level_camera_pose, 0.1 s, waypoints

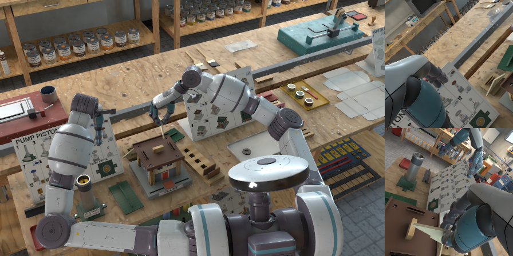R -107 1182 1394, -10 99 -2, -97 -10 -20, 1, tips 21 48 153, 34 69 154, 9 69 155. L -362 1145 1282, 0 100 0, 16 0 -99, 119, tips 22 14 152, 30 -130 154, 6 -130 154. Camera 1449, 2 66 75, 100 -3 0
R473795598490599498403490480001t500500500i500500500m500500500 L410786570500600500516500401119t500500500i500500500m500500500

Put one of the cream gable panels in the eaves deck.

R480796592491599495407490463000t501514495i499493498m500494497 L409786571500600500516500401119
